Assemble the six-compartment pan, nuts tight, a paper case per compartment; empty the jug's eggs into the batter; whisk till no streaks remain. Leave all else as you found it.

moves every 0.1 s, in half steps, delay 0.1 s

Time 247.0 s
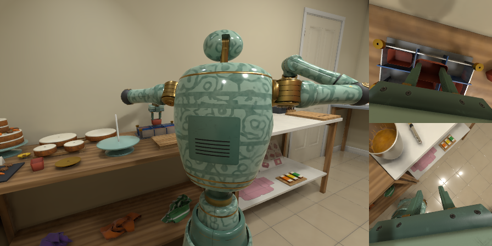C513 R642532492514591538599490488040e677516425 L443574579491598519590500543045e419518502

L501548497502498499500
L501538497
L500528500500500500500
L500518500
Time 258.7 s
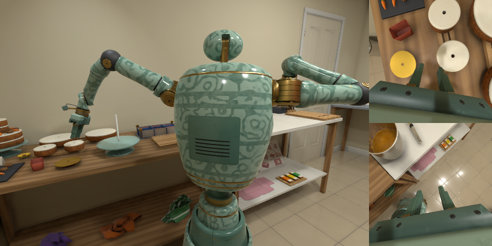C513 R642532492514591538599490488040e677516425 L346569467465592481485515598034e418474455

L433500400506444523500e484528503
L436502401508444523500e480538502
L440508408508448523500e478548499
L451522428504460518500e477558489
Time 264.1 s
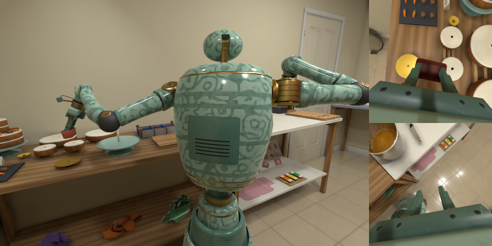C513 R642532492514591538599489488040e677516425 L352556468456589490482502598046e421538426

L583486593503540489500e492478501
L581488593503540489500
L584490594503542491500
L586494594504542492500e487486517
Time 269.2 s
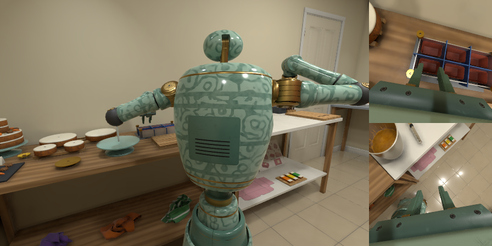C513 R642532492514591538599490488040e677516425 L430567551478585548591500542036e412539462

R499498498 L499498498e497490499
R499488498e500472487 L497488497502498499500e478418490
R499472498e499444477 L497472497e468346492
R499456496502500499500e496432476 L501458497e476326504
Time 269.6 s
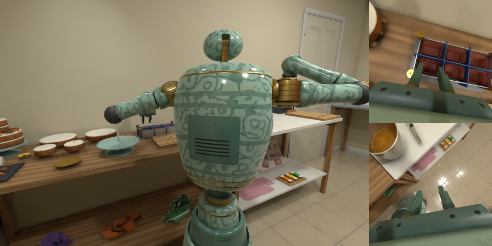C513 R642530492514591538599490488040e677510423 L429565551478585548590499543036e408522460

R499448498e494432483 L501450497e489340510
R500446500e494438489 L501450497e497364511
R500452500e495444491 L500454500e502388512
R500460500e496452493 L500462500e504406513
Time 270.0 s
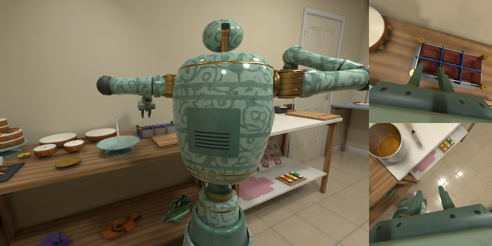C513 R641519492514591538599489488040e676496420 L430554551478585549590499543036e407492463

R500468500e496458493 L499470498e507410515
R501482502e497466492 L499482498498502501500e509418520
Re498482494 Le507450515
R500500500500500500500 L500502500
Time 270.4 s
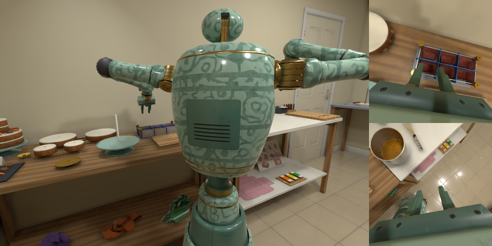C513 R642513492514591538599489488040e675489418 L430548551478585548591499542036e408476466

hold
hold
hold
B500499501
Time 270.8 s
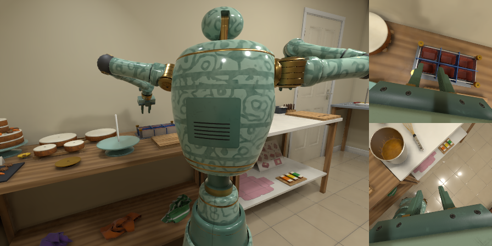C513 R642514492514591538599489488040e675489418 L430549552478585548591499542036e408476466

B500497504
B499493508
B499489512
B499485516
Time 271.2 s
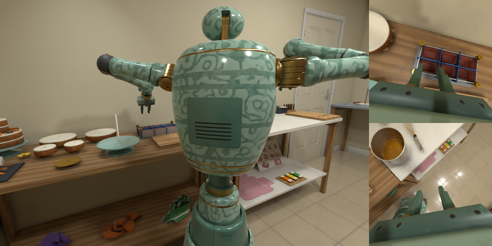C513 R642514493514591538599489490040e678489420 L429549549477585548590499544036e410476462

B499481521
B499477525
B499474529
B498470533
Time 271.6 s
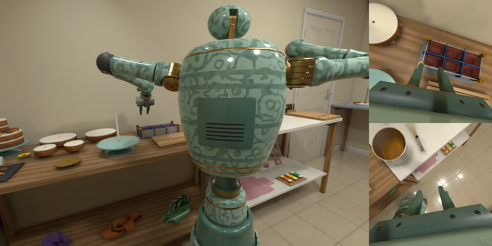C513 R645514497511591539599489497040e686489427 L429549538474585546587499550036e416476449

B498467536
B499464539
B499461543
B498459546
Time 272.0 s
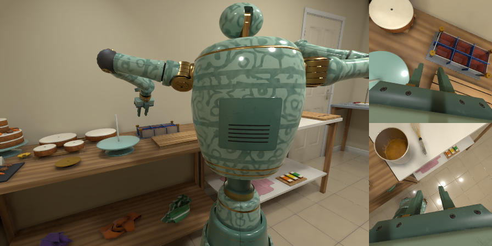C513 R650514503506591540599489508040e699489439 L431549519469585543580499560036e429476429

B498456549
L499498498 B499453552
B499451554
B498449556
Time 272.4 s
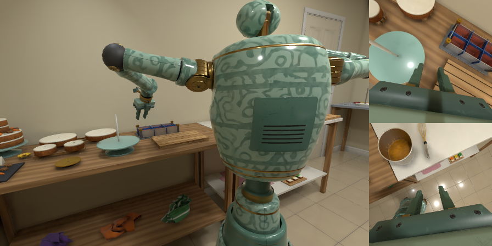C513 R655514514499591541596489525040e714489458 L437549491462585537569499573036e448476404

B498447558
B499445560
B499445561
B499443563
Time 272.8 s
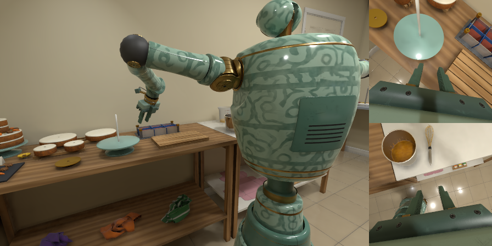C513 R659513524493591540591489540040e727489482 L446549467457585530556499583036e475476380

B499443564
B499442565
B499441564
B498441564
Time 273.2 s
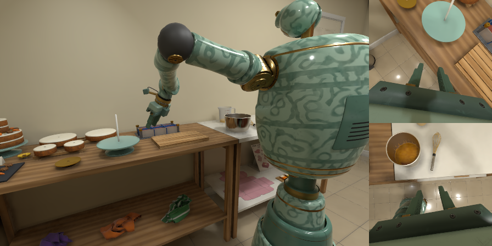C513 R660514538485591538581489557040e735489509 L463549440452585521539499592036e509476361

B498442564
B499442565
B499443563
B499443562
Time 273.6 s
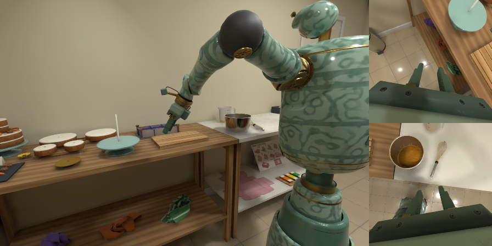C513 R659514551478591534568489572040e738489538 L485549417448585511520499598036e546476348

B499445561
B499446559
B498448558
B498450555
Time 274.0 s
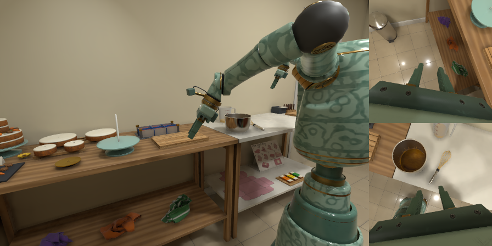C513 R656514564472591530554489584040e736489565 L510549400447585502502499600036e582476343

B499453552
B499454550
B499457547
B498460544
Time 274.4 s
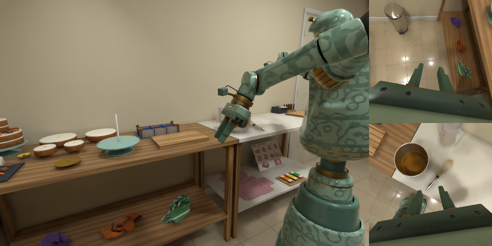C513 R651514574468591525540490591040e730489587 L533549389448585493486499599036e612476344

B498464541
B498467537
B499469534
B499473530
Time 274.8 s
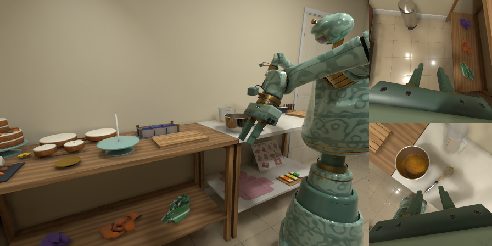C513 R646514581465591521528489595040e724489603 L552549382449585487474499596036e635476347

B499476526
B499479522
B499483519
B499488514
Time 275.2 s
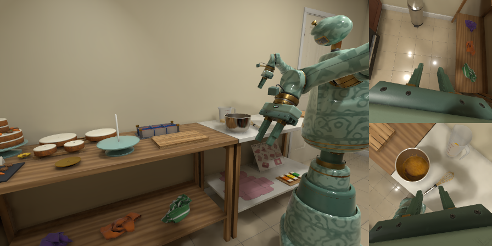C513 R643514585463591518521490597040e719489613 L564549380450585483466499594036e648476351

B499491510
B499495505
hold
hold
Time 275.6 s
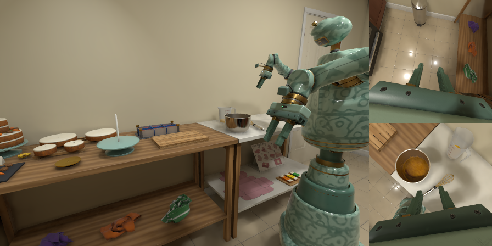C513 R642514587463591517518490598040e718489615 L568549380451585482464499593036e652476352

hold
hold
hold
hold
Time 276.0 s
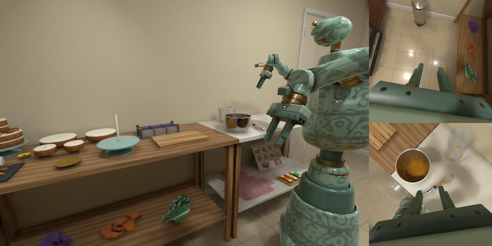C513 R642514587463591517519490598040e718489615 L568549379451585482464499593036e652476352

hold
hold
R497518528498498507512
R493536561499496515500
R493548587499496522500
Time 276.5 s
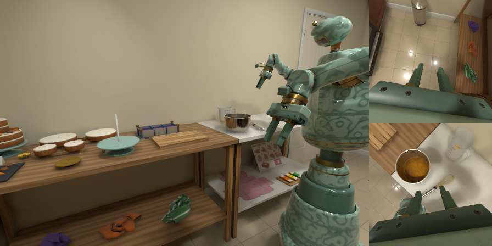C513 R641516590460590516518491598052e725493615 L568549379451585482464499593036e652476352

R490554598500494525500
R490556602500494525500
R490556602500494525500
R490556604501494527500
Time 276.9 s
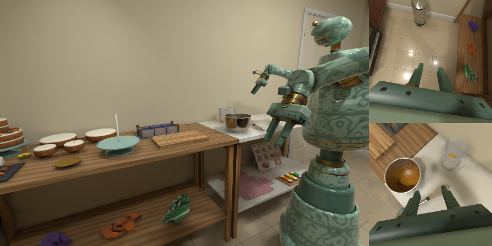C513 R639529611445582512515495599052e741494611 L568549379451585482464499593036e652476352

R493556606501494527500
R493558606501494527500
R492558604500494525500
R492556602500496525500
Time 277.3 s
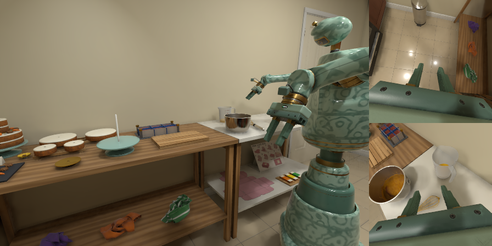C513 R637541633430571508509498600052e744495610 L568549379451585482464499593036e652476352

R490558602502496525500
R481562582502498518500
R470564556500500513500
R463562529e446538507
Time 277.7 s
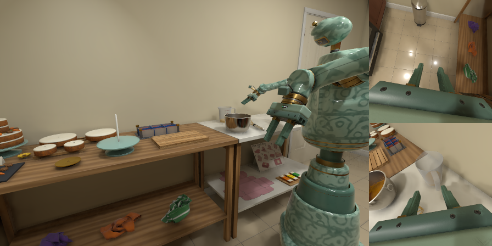C513 R633555651420559504506500600052e735503613 L568549380451585482464499593036e652476352

R465554509
R478530503503502501500
R494510500
hold
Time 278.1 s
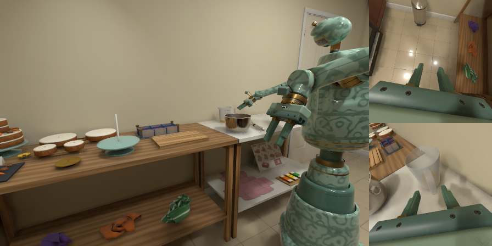C513 R627564654418558505506500600052e728507613 L568549380451585482464499593036e652476352

hold
hold
hold
hold
R481514506500486500500
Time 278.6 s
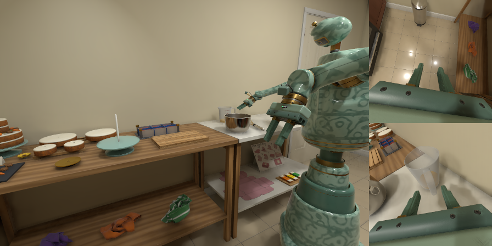C513 R627564654418558505506500600052e728507613 L568549379451585482464499593036e652476352

R461530511500476500500
R456536508500480500500e423556490
R459534503500486500500e429552483
R463528497e442538483
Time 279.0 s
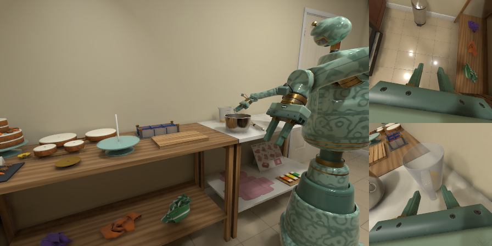C513 R619571656419558492491500600052e713518611 L568549380451585482464499593036e652476352

R467524496e453528484
R480514498
hold
R500500500
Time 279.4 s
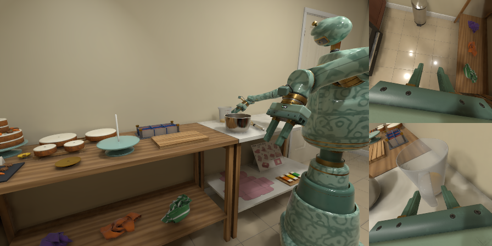C513 R614574655419558492490500600052e706522609 L568549380451585482464499593036e652476352

R502500499500500500460
R500500500500500500460
R500498500500500500468
hold
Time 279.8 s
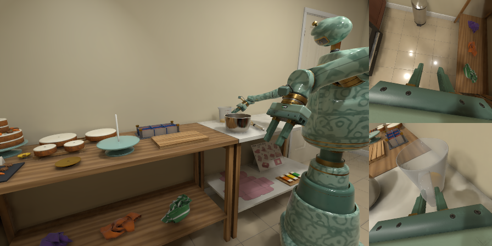C513 R614574655419558492490500600022e706522609 L568549379451585482464499593036e652476352

hold
hold
hold
hold
R500470500
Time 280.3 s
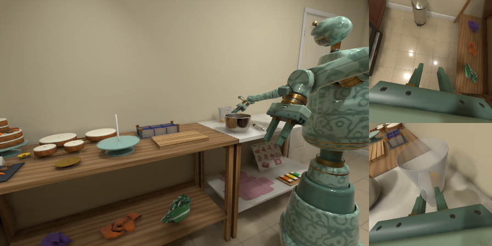C513 R614574655419558492490500600022e706522609 L568549379451585482464499593036e652476352

R499436498
R498408488501492502500
R498402469501484502500
R496406449500472500500
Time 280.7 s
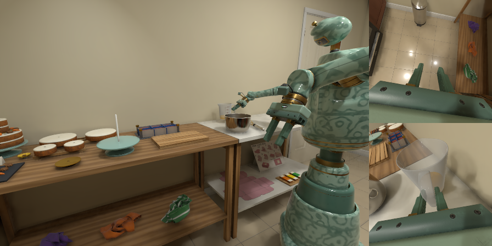C513 R614560653420559489486500599022e711514612 L568549380451585482464499593036e652476352

R494416430501462496500
R499422427505456490500
R506426429508454487500
R513434437511456484500
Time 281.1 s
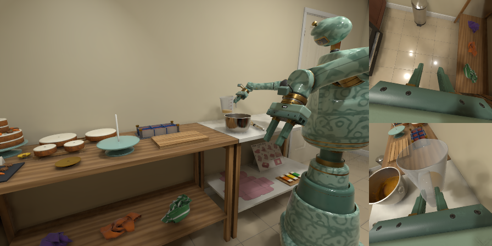C513 R614543639431566469459500591022e709507613 L568549380451585481464499593036e652476352

R521446449515458480500
R525458462516460478500
R527468474520462479500
R529484486525464479500
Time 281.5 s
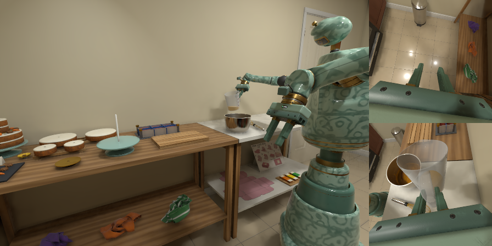C513 R619533630456580460433500574022e702499613 L568549380451585481464499593036e652476352

R528498495527466479500
R527504506529468478500
R526506515531468479500
R521504518530472482500
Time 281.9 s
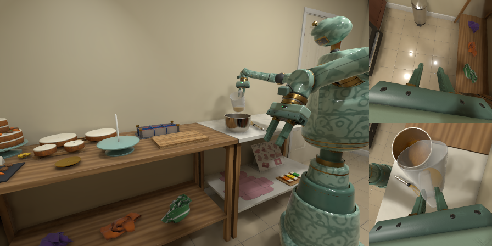C513 R625533630480594471416500555022e697496612 L568549380451585482464499593036e652476352

R518502517527476485500
R512500511516486492500
hold
R500498500498498501500
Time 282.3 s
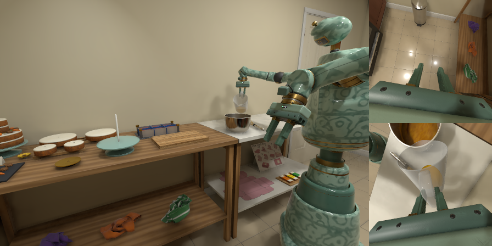C513 R628533633493599485409500542022e696495612 L568549380451585482464499593036e652476352

hold
hold
hold
hold
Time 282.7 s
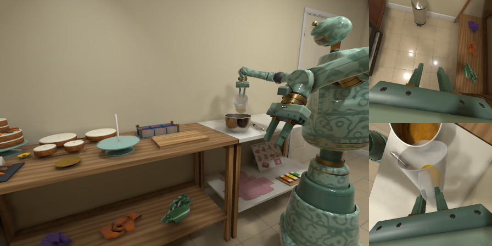C513 R628534633493599484409500542022e695495612 L568549380451585482464499593036e652476352

hold
R501498497
hold
hold
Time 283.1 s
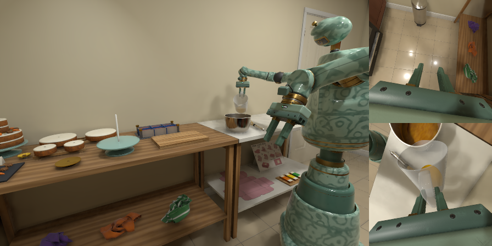C513 R628534633493598484409500542022e696495612 L568549380451585482464499593036e652476352

hold
hold
hold
hold
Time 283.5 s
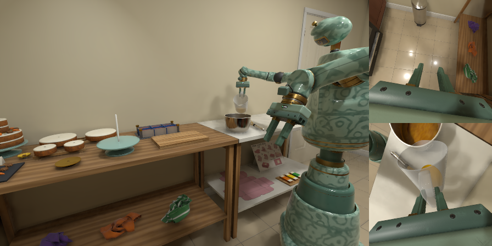C513 R628534633493598484409500542022e696495612 L568549380451585482464499593036e652476352

R492490477511500494500
R484484453523500488500
R477480438529500486500
R477478438531500486500
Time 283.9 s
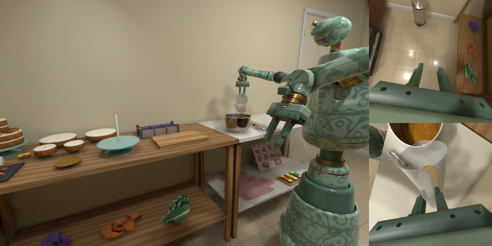C513 R625532627499600497409500542022e693492611 L568549380451585481464499593036e652476352

R479480444527500487500
R482482451524500490500
R484486459520500491500
R486488465518500492500
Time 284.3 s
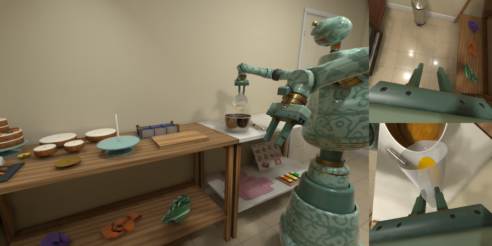C513 R620528615508598518409500542022e686487608 L568549380451585481464499593036e652476352

R485490467518500492500
R485490467516500492500
R487490468516500492500
R487490468518500492500
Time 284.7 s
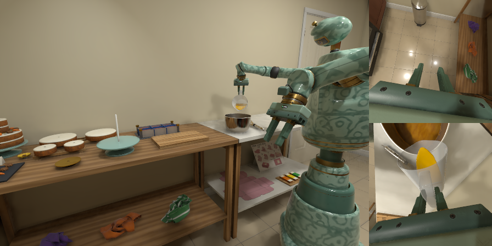C513 R617526608514594531409500542022e679482604 L568549380451585482464499593036e652476352

R487492468518500492500
R487492468516500492500
R487492468516500492500e465466465 Le502500499
R488494470518500492500e467464463
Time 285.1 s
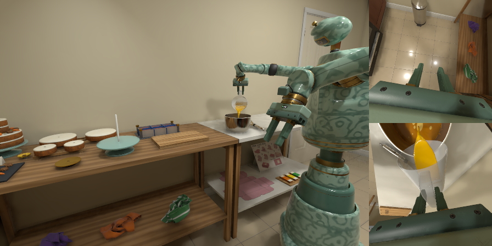C513 R614525601520588544409500542022e671476597 L568549379451585481464499593036e652476352

R487496468518500492500e463468458
R487496468518500492500e462470454
R487496468518500492500
R486494471518500492500
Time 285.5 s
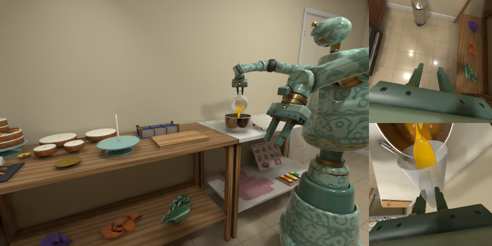C513 R611524595526579556409500542022e663470587 L568549380451585482464499593036e652476352

R488498470518500492500
R487498468518500492500
R487500466518500492500
R487502466520500491500
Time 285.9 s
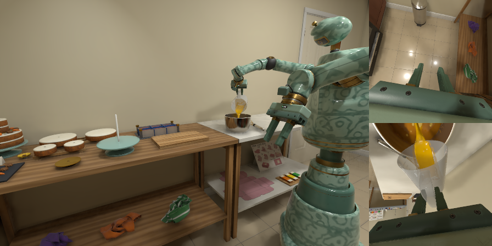C513 R607524587531567567410500543022e655468576 L568549380451585482464499593036e652476352

R485504467522498491500
R485504467520498491500
R487504466520500489500
R488502470518500492500
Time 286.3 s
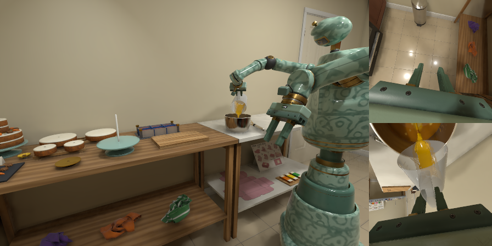C513 R604525581535555576409500542022e647470562 L568549379451585482464499593036e652476352

R492500482511500496500
R500498494504500499500
R503498501
hold
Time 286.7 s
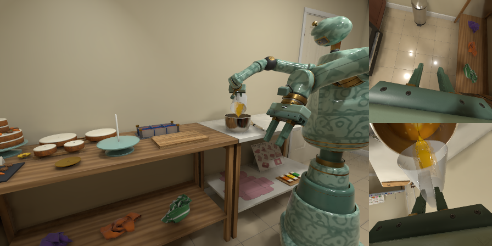C513 R603526577537549579409500542022e646471557 L568549379451585482464499593036e652476352

hold
hold
hold
hold
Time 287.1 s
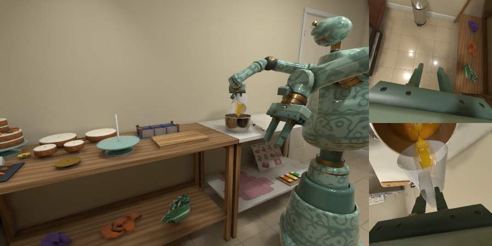C513 R603526577537549579409500542022e645471557 L568549379451585482464499593036e652476352

hold
hold
hold
hold
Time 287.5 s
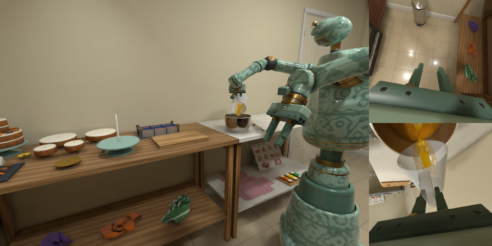C513 R603526577537549579409500542022e646471557 L568549379451585482464499593036e652476352

hold
hold
hold
hold
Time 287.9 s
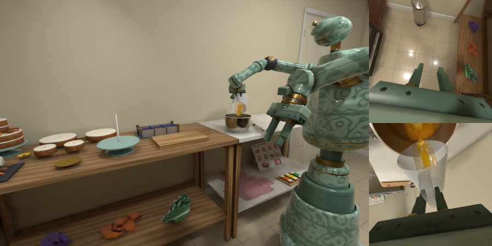C513 R603526577537549579409500542022e646471557 L568549379451585482464499593036e652476352

hold
hold
hold
hold
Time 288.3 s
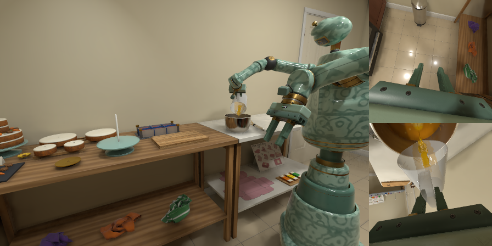C513 R603526578537549579409500542022e646471557 L568549379451585482464499593036e652476352

hold
hold
hold
hold
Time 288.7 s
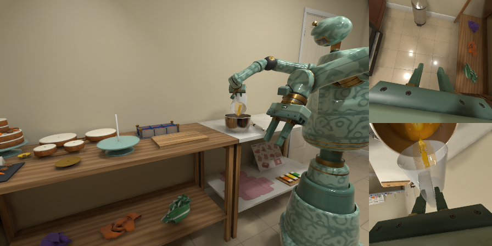C513 R603526577537549579409500542022e646471557 L568549379451585482464499593036e652476352

hold
R501500502
hold
hold
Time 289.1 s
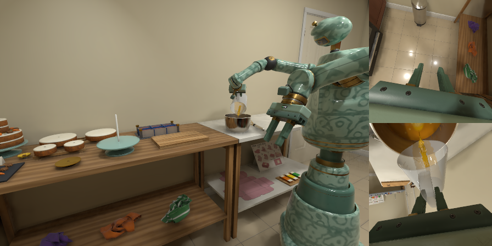C513 R603526578537549579409500542022e645472557 L568549379451585482464499593036e652476352

hold
hold
hold
hold
